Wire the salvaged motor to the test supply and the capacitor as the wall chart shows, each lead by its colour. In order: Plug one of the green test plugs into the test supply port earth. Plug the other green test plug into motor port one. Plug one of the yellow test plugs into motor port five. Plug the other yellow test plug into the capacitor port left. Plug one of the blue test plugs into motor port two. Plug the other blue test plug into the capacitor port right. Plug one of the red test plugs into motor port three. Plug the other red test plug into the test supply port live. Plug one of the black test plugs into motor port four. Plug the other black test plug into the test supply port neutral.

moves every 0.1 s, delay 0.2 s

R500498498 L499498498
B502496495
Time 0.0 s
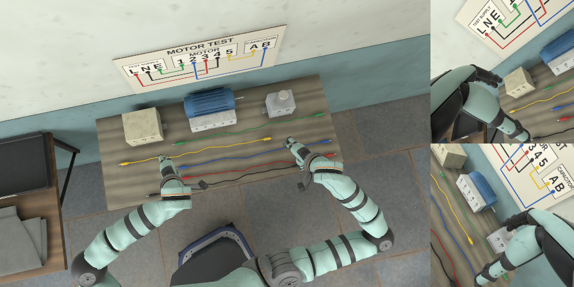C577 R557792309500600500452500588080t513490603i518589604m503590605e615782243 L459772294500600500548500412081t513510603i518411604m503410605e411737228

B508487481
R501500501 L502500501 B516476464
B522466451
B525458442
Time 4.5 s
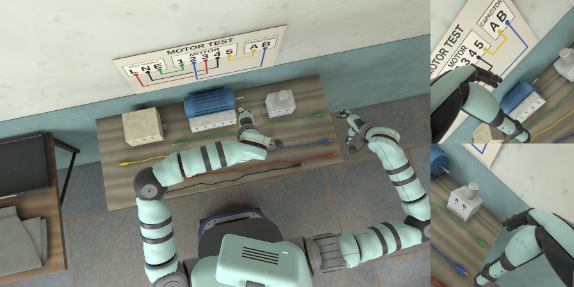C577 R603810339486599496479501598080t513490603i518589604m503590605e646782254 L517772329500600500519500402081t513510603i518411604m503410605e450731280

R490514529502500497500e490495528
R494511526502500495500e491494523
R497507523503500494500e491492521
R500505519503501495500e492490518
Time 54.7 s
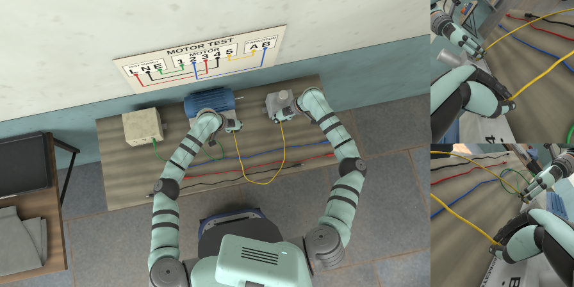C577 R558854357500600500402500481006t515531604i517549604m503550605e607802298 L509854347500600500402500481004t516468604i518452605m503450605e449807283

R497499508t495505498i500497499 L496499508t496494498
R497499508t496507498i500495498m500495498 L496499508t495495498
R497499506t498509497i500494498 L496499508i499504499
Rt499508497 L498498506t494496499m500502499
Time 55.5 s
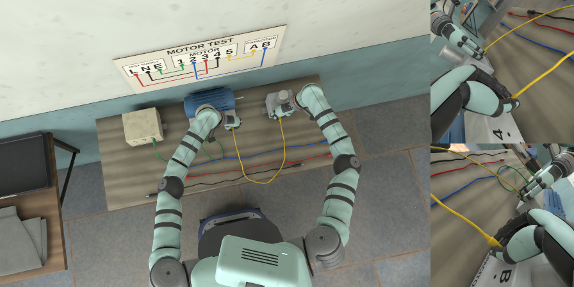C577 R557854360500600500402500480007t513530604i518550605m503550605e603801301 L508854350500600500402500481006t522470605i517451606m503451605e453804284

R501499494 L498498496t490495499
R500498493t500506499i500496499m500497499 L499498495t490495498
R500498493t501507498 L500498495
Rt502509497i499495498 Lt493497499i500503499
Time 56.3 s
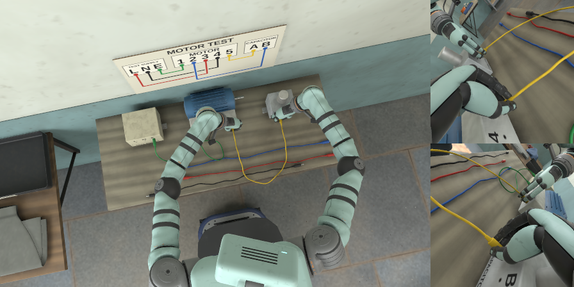C577 R557854358500600500402500481007t512530604i517550605m504550605e606802299 L508854348499600500402500481005t516469605i518452605m503450606e450806283

Lm500502499
R499498498 Lt498496499
Lt499494498i500503499
Lt499491498i500504499m500503499
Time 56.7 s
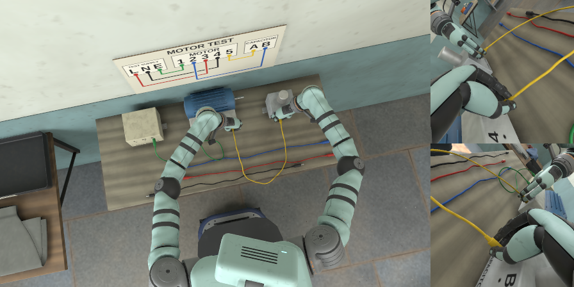C577 R557854358500600500402500481008t512529604i518550605m504549606e606802299 L508854348499600500402500481005t516469604i518452605m504450606e450806283

Lt499492498
hold
Lt500494498i500503499
R500498497 Lt498497498i500502499m500502499
R500498494 Lt498498499i500501499
R500498490 Lt497498499
R501498486 Lt499494498i499502499
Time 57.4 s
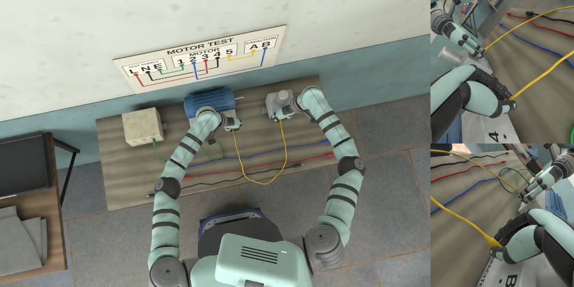C577 R557854357500600500402500481008t512529604i518550605m504549606e607802298 L508854349500600500402500481005t517469604i518452605m503450606e450806283

R502499483 Lt499493498m500502499
R502498483t502507498 Lt500491497i500504499m500503499
R502498487t502509498i500495498 Lt500490497i500505499m500504499
R501499493t502510497i500494497m500497498 Li500506498m500504498
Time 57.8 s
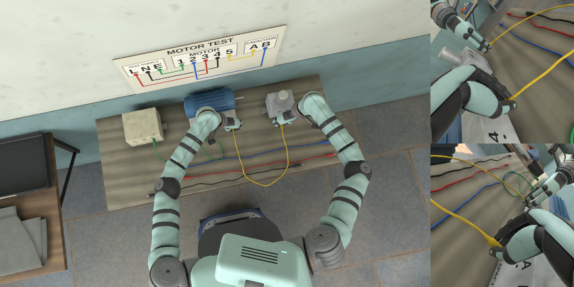C577 R558854351500600500402501481008t513529604i518550605m504549605e613802294 L508854348500600500402500481005t517468604i518452605m503450606e450806283

Rt501507498i500496498m500498499 Lt497491497
Lt497492497
Ri499496499 Lt497493498i499504499
R498497502 Lt497494498m500503499
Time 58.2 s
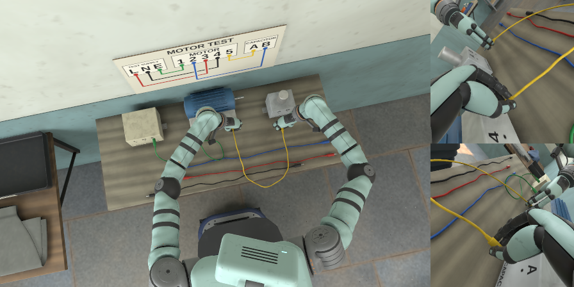C577 R559854349500600500402500481007t513530604i518550604m504550605e615802293 L508854348500600500402500481004t517468604i518453605m503450605e450806283

R497497509498499499500
R497497513497498499500 Lt497494498i500503499
R497497512498498499500 Lt497495498
R498497508499498499500t501508497i500494498m500497499 Li500502499m501502499
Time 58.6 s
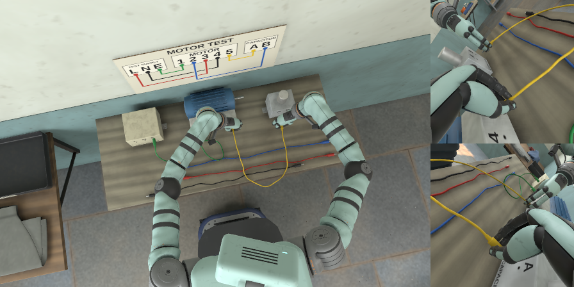C577 R558853353501600497402500479008t513530604i517550605m504550605e610802296 L508854348499600500402500481004t516469604i517453605m503450605e450806283

Rt501507498i500495498 Lt497496499
Rt501506498 Lt497495499
Rm500498499 Lt497493498i500504499m500503499
hold
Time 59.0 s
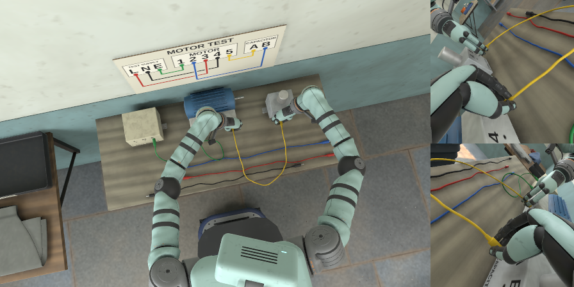C577 R558853355502600496403501477007t513529604i517550604m503549605e607801299 L508854348500600500402500481005t516469605i517453605m504450605e450806283

R498499500 Lt498494498i500503499
R498499503 Lt497495498
R498498505 Lt497496499i500502499m500502499
R498498504
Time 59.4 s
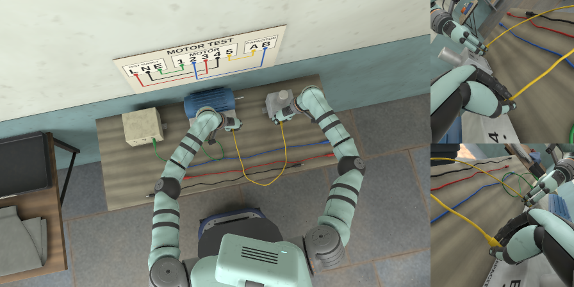C577 R557853356502600496403501477008t513529604i517550604m503549605e606801299 L508854348500600500402500481005t516469605i518453605m503450606e450806283

R498498504
R498498505
R498498504
Lt498496499i500502500
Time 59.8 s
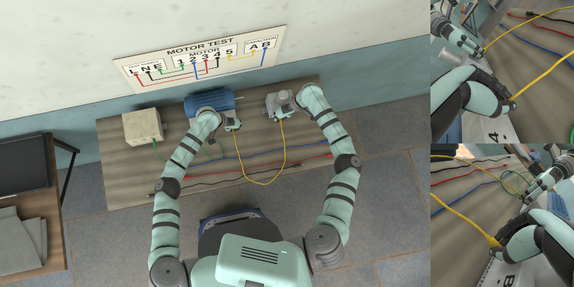C577 R557853359502600496403501477008t513529604i517550604m503549605e603801301 L508854348500600500402500481005t516469605i518453605m503450606e450806283

Lt498497499i500501500
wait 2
Lt498498499m500501499
Lt497498499
Lm500501500
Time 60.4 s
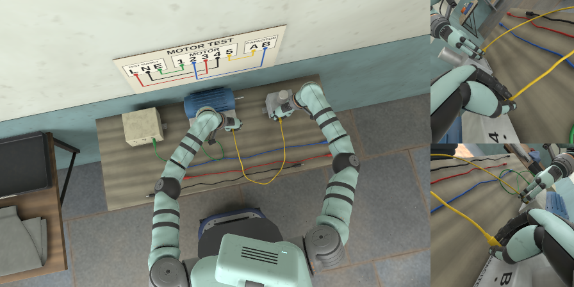C577 R557853359502600496403501477007t514530604i518549604m503549605e602800301 L508854348500600500402500481006t516469605i518452605m503450605e450806283

Lt498496499i500502499m500502500
Rt498506498i500496499 Lt498493498i500503499m500503499
Lt498494498
hold
Rt499508497i500495498m500498499
R499499500t499509497i499494498m500497499 Lt498495499
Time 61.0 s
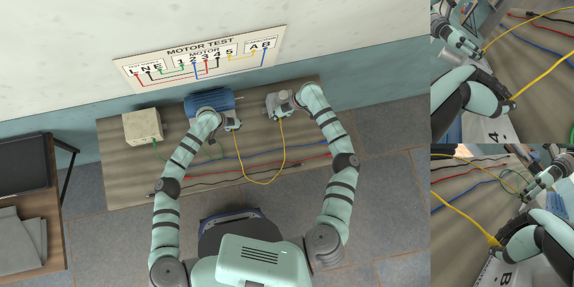C577 R557853359502600496403501477007t514530604i518549604m503549605e602800301 L508854348500600500402500481005t516469604i518453605m503450606e450806283

R499499501t499510497
R499498503
R499499504
R498499505 Lt497496498
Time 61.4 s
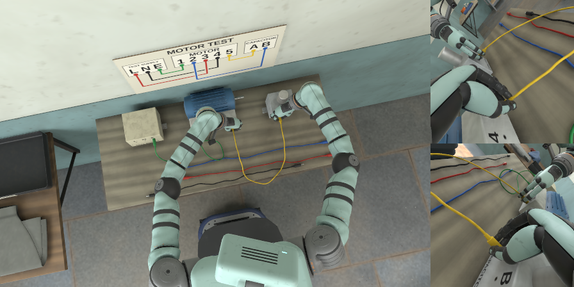C577 R557853360502600496403501477007t514530604i517550605m503549605e601800302 L508853348499600501402500481005t516469605i518453605m503450605e450806283

R498499504 Lt497497499i500502499
R498498503
Rt496509497
Lt498496499
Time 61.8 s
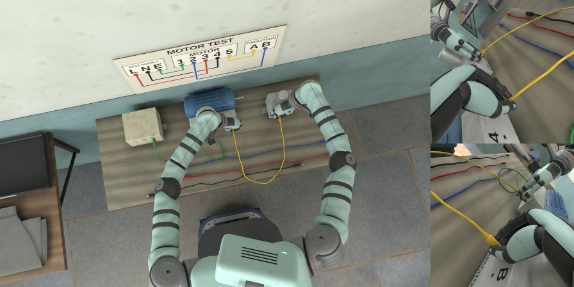C577 R556853361502600496403501477007t515530604i517550605m503550605e599800303 L508853348499600501402500481005t516469605i518453605m503450605e450806283

hold
R499498501500500500500
hold
Rt497506498i500495498m500497499
Rt499502500i500499500m500499500
R499498500t500499500i500501500m500501500
R499499499t500499500i500501500m500502500
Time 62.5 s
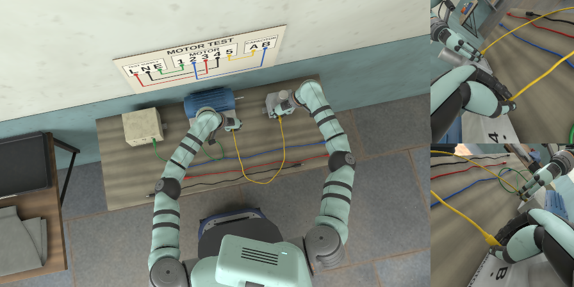C577 R556853361502600496403501477007t514530604i517550605m504550605e598800303 L508853348500600501402500481005t515469605i518453605m503450605e450806283

R499499498501501500500t500498500i500502500m500502500 Lt497496499
R500498494501502500500m500502500
R501498490502502501500
R502499485502502501500i500499500
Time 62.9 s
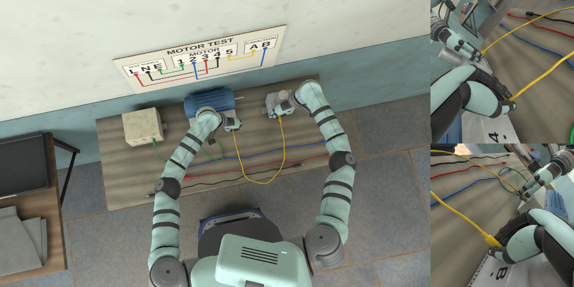C577 R556853361502600497402501478012t514527605i517552605m504552606e601801302 L508854348500600500402500481005t516469605i518453605m503450605e450806283

R502499483502503501500t500499500i500499500m500501500 Lt497497499
R500499489t499499500i501500500 Li499501500
R499499496t499499500i500501500 Lm500502500
Rt499499500 Lt497497499
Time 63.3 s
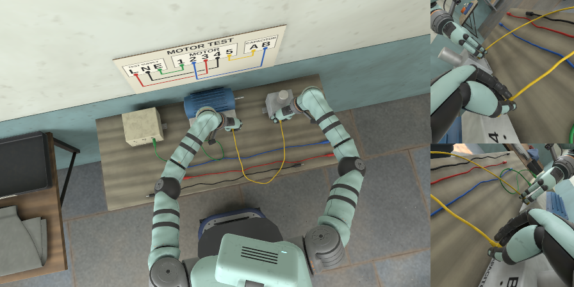C577 R557854356500600501402500481013t514527605i517552605m504553606e609802297 L508854348499600500402500481005t516469605i518453605m503450605e450806283

Rt499499500
Rt499504500i500498501m500496500 Lt497498499
Rt499505500i500496501m500494500
R500498499i500495500
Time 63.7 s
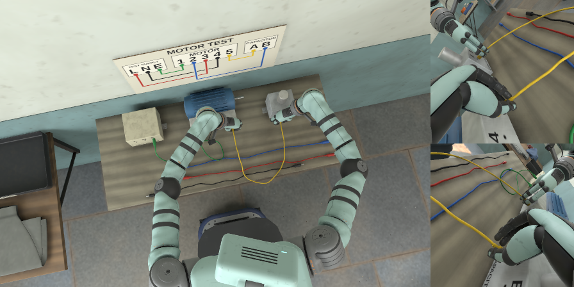C577 R557854355500600500402500481014t513526605i517553605m504553606e609802297 L508853348500600500402500481005t516469605i517452605m503450606e450806283

Rt500504499i500496499m500498499 Li500501500
Rt501508497i500495498m500497498
Rt501509497i500496498
Rm500496498
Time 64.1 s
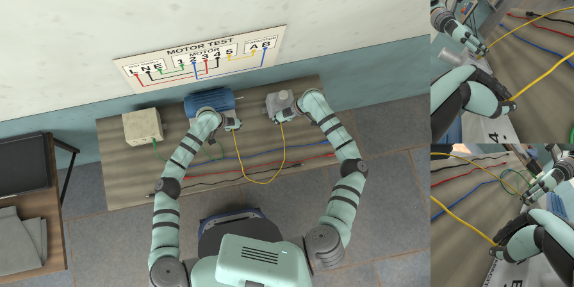C577 R557854355500600500402500481006t513530604i517548605m504549606e609802297 L508854348500600500402500481006t516470605i517452606m503450606e450806283

Rt501509497i500495498
Rt501510497m500495498
hold
R499498500
R500498502
R500498504
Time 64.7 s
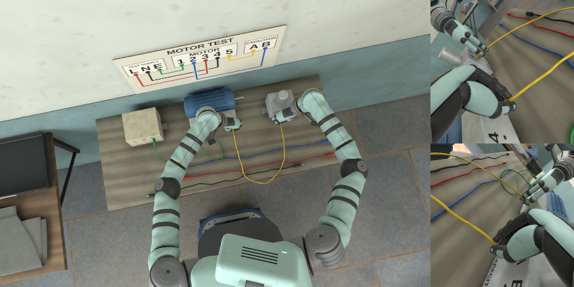C577 R557854356500600500402500481003t513532604i518547604m503549605e609802297 L508853348500600500402500481006t516470605i517452606m503450606e450806283

R499498506
R499498507t499508497i500496498m500495498 Lt497498500
R498498508t498507497i500496499
R498498508i499497499m500496498
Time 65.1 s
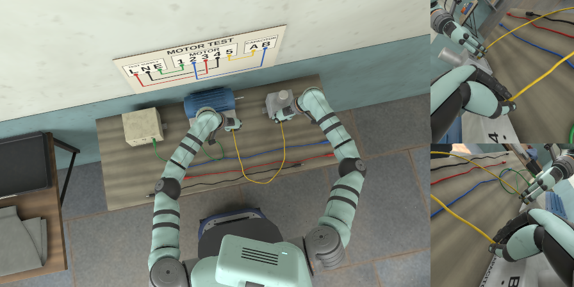C577 R558854357500600500402500481003t517532604i518547604m503550606e607802298 L508853348500600501402500481006t515470605i517452606m503450606e450806283

R498498508i499496499
R498499507t495508497i499495498m500495498
R497498505t495509497i499494498m500494498
hold
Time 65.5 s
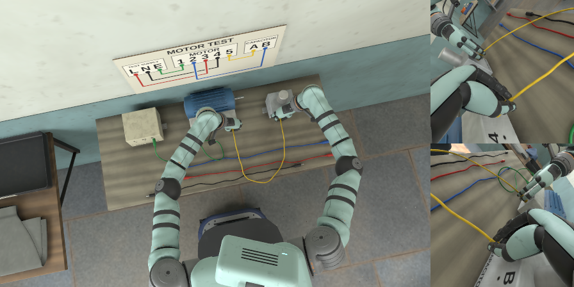C577 R557854359500600500402500481004t519532604i518548605m503550606e604802300 L508853348500600501402500481006t515470605i517452606m503450606e450806283

hold
R499498503
R500498501
R500498498
R500498497 L499499500
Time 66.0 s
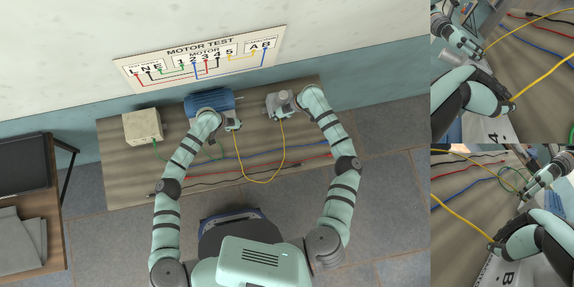C577 R557853359500600500402500481004t520532604i518548605m503550606e605802299 L508853348500600501402500481006t515470605i517453606m503450606e450806283

R500498497
R499498497t497508497i500495498
Rt498506498i500497499m501495498
Rt497504498i500498499m501496498
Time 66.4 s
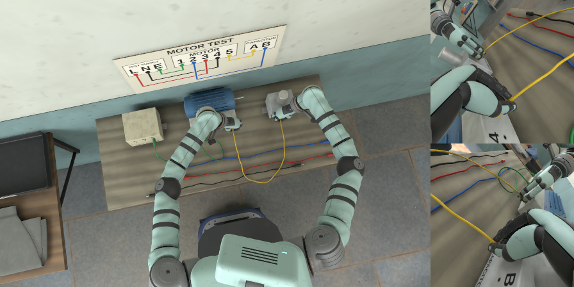C577 R557853358500600500402500481003t517532604i517547605m503550606e606802298 L508853348500600500402500481006t516470605i517453606m503450606e450806283

hold
Rt497505499m500497499 Lt498499499m500501499
Rt497501500i500502500m500500499 Lt499500500i500501500m500501500
R500498498t497494501i500508501m500506500 L499498498t500501500i500499500m500499500
Rt497490500i500510501m500508499 Lt500502500i500498500m500498500
R499497498t497489500i500509500m500508499 L499497498t500502500i500497500m500498500
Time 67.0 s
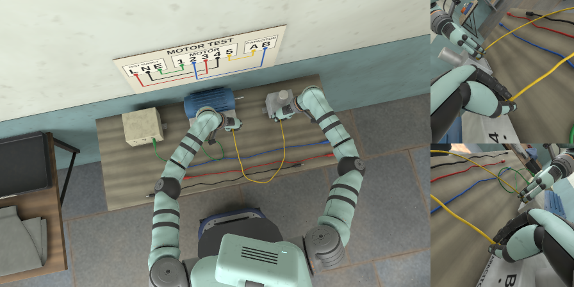C577 R557853358500600500402500481008t515530604i518550605m503551606e607802298 L508853348500600501402500481007t516471605i517452606m503450606e450806283

R499492497t499493500i500505500m500504500 L499492497t500503500i500497500m500497500
R501485496e505491501 L499485495t499506500i500494500m500494500
R505478493t500499500 L496478492t498508499i500491499m500492499
R510474491500501500500 L490475489500499499500t498506499m500495499
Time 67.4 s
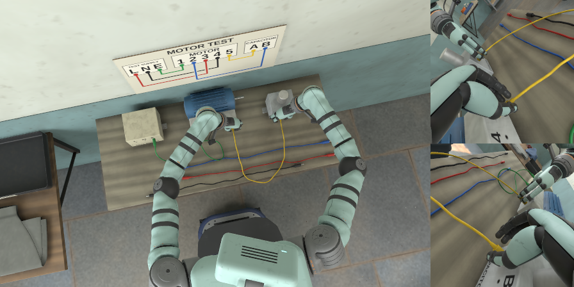C577 R558851357500600500402500481026t513520604i518558605m503558605e609800298 L508850348499600500402500481014t516474605i518448606m503446606e448806283

R515479490500506500500 L483479485499495499500t498503499i500496500e470497495
R517486490500512501500 L478485482499490500500
R517492490500516501500 L478492483500486500500
R517495491499517500500 L479497485500484500500
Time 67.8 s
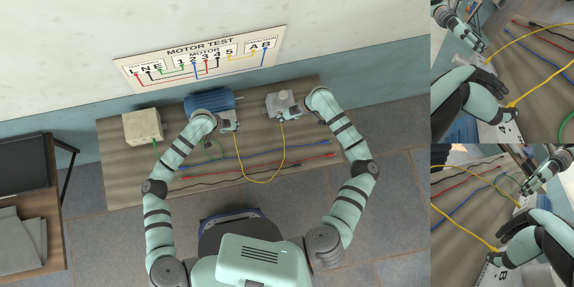C577 R564842354500600501400500491026t513520604i518559605m503558605e619796293 L502842342500600501404500473026t514480604i518441605m503441605e435805280

R517497492499517500500 L481499486499483499500
R516498492500518500500 L481499487499482499500
R516499492500518500500 L481499487499482500500
R516500491500517500500 L481499486500483500500
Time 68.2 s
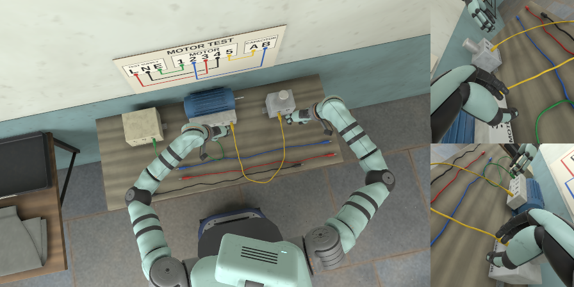C577 R571841350500600500402500518026t513520604i518559605m503558605e628793284 L493841336500600500414500449026t513479604i518441605m503441605e422807274

R516499491500517500500 L481500486500483500500
R516499492500517500500 L481499486500483500500
R517499492500518500500 L481499487500483500500
R517499492500518500500 L481500487499482500500
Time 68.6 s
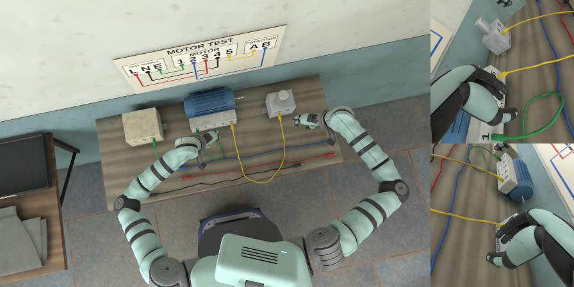C577 R579842347500600500410500543026t513520604i518559605m503558605e636788276 L485842331500600501431501428026t513480604i518441605m503441605e413808267

R516499492500517500500 L481500487499482500500
R516499492500517500500 L481499487500483500500
R516499492500518500500 L481499487500483500500
R516499491500518500500 L482499486500482500500
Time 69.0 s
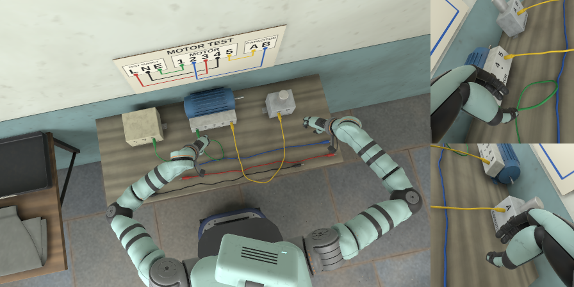C577 R587842344500600500425500566026t513520604i518559605m503558605e641781268 L477842325500600501453500412026t513480604i518441605m503441605e407809260

R516500491500517500500 L481500486500482500500
R516500492500517500500 L481500487500482500500
R516501492500517500500 L482501487499483500500
R516503492500517499500 L481502487499483500500
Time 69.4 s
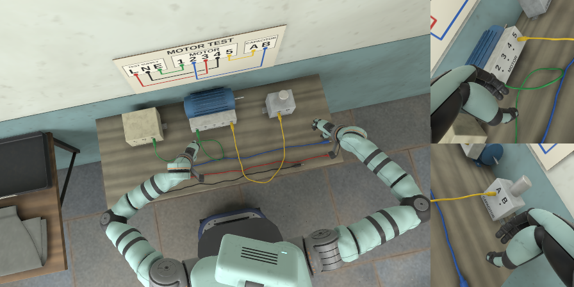C577 R594842341500600500446500584026t513520604i518559605m503558605e643773263 L469842320501600501479501402026t513480604i518441605m503441605e402810255

R515505492500518499500 L481504487500482500500e497507488
R513508493500518500500 L483507488500483500500
R512512494500516500500 L484513488500485501500
R510517495501513500500 L485520489500488501500
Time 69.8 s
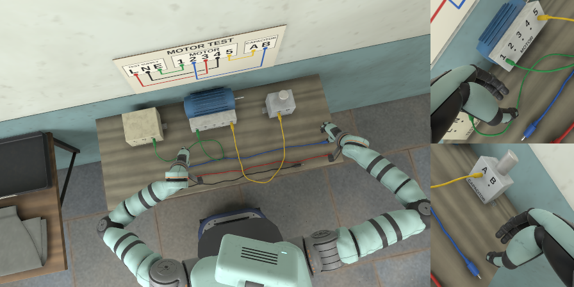C577 R601846338500600500471500596026t513520604i518559605m503558605e645770259 L461845314501600501506501400026t513480604i518441605m503441605e400812249

R506521496500507500500 L491524493
R502521497500502500500 L496523497
R501513498 L499513499
R500503499 L500503499500500500500
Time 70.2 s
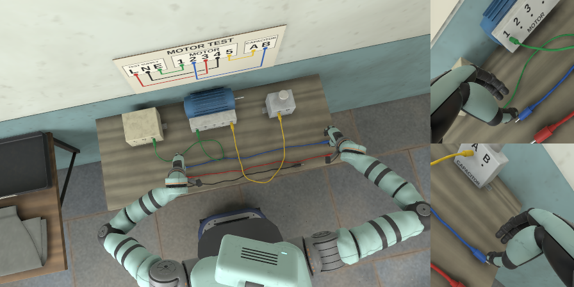C577 R604855336499600500482500598026t513520604i518559605m503558605e645777259 L456855312500600500517500401026t513480604i518441605m503441605e400817243

hold
hold
R499508499500498499500t500503500i500497500m500496500 L500509498500501500500t499498500i500503500m501503500
R499518498500496499500i500499500m500499500 L500519497500502500500i500502500m501501500
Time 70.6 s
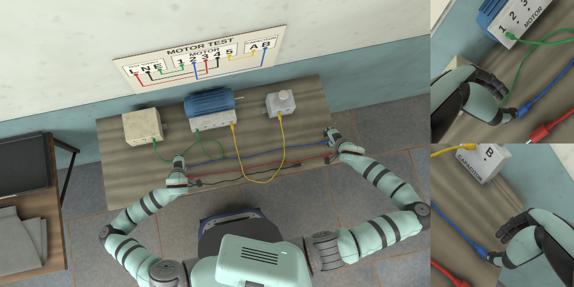C577 R604857336500600500482500598026t513520604i518558605m503558605e645778258 L457856312500600500516500401026t513480604i518441605m503441605e400817243

R499520498500497500500t500507499i500496499m500498499 L500521497t500494499i500504499m500502499
R499517499t500501500i500499500m500499500 L500518498t500497500i500502500m500503500
R499512499t500503500i500498500m500498500 L500513498i500502500m500501500
R500507499t500499500i500500501 L499508499t500501501
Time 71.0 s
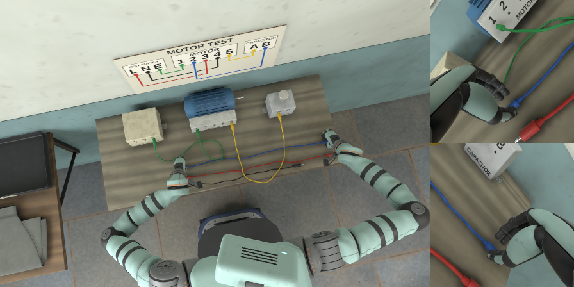C577 R604865336500600500478500598018t513525604i517555605m503556605e644785259 L457865311500600500515500401018t513475604i517445605m503444605e401821241

R500502499t500502500i500499500 L499503499t500499500i500501500m500501500
Rt500499500 Lt500494499i500504499m500502500
Lt501492498i500506499m500503500
Li500505499m500503499
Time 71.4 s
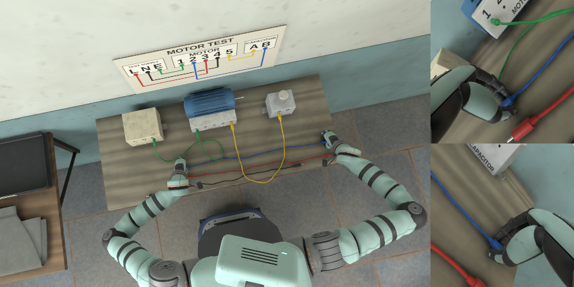C577 R604867336500600500478500598017t513525604i517555605m503554605e644787259 L457867311500600500515500401016t513475604i517447605m504445605e402821240

Lt500504501i500497501m500499500
Lt499507502i500495501
Lt499507502i500494501
Ri501499500 Lt499506501
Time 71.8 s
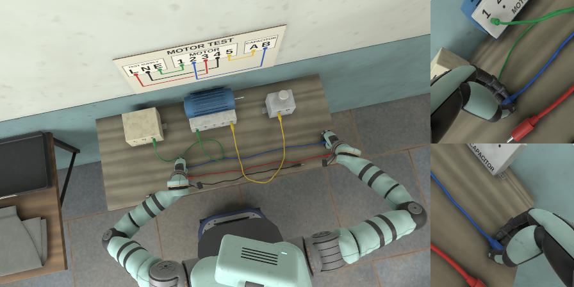C577 R604867336500600500478500598017t513524604i517555605m503554605e644787259 L457867311500600500515500401013t513473604i517448605m504446605e402821240

Rt500501500i500498500m500497500 Lt500500501i500501501m500502501
Rt500504500i500496500m500495500 Lt500496500i500505500m500504500
Ri500496500m500495500 Lt500495500i500506500m500505500
Ri500495500m500495500 Lt500494500i500508499m500505500
